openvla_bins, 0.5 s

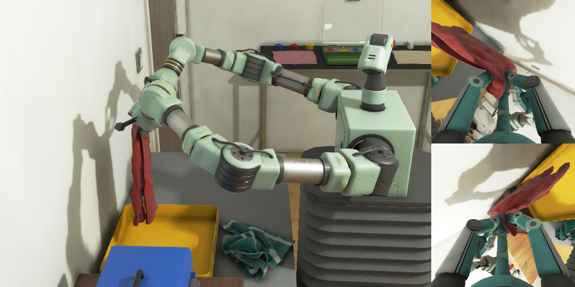R -203 -92 1686, -42 85 -30, 84 49 21, 1, tips 0 -7 146, 11 7 148, -6 1 147. L -211 -56 1612, -28 23 93, -83 -54 -12, 3, tips 0 9 148, 9 -5 149, -8 -3 148. Base. Camera 1891, -2 -89 -45

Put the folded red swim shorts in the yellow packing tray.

139 133 124 128 128 128 73 128 128 128 128 128 128 128 128 128 139 133 125 128 128 128 81 128 128 128 128 128 128 128 128 128 128 128 128
